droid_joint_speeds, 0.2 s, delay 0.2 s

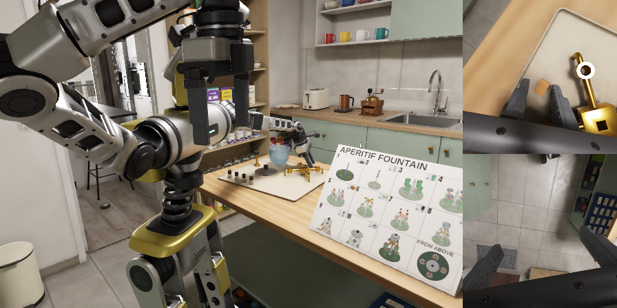R joints 159 54 -120 98 -48 113 -138, 330 -289 463, 0 0 -100, 0 100 0, 110. L joints 140 107 -147 36 -74 55 -71, 195 811 39, 38 21 -90, 5 -98 -21, 30. Torso joints 480. Base. Camera 553 -680 555, -46 84 -29, 88 47 -5

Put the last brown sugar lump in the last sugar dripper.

[0.00, 0.00, 0.00, 0.00, 0.00, 0.00, 0.00, 0.00, 0.23, 0.07, 0.01, -0.07, -0.23, 0.04, -0.04, 0.72, 0.000, 0.000, 0.000, 0.00]
